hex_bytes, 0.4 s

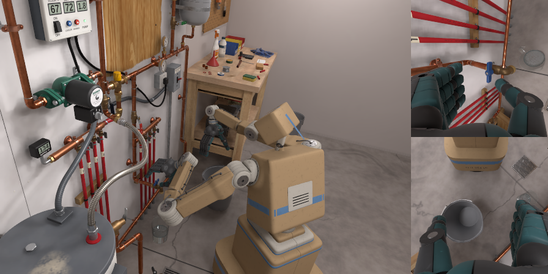R 175 1057 1652, 18 93 -34, -90 1 -45, 156, tips 0 -96 181, 43 93 184, 14 93 184, -14 93 184, -43 93 184. L -175 1097 1354, -67 70 24, 66 71 -23, 74, tips 0 51 180, 43 -49 184, 14 -49 184, -14 -49 184, -43 -49 184. Camera 1614, 5 50 86, 99 -10 0

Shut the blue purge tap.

7FF8058008008007FF00080080080080080080080080080080080080080080080083A7695C28007FF7FF3B78009318028006DC8028006DC8028006DC8028006DC802
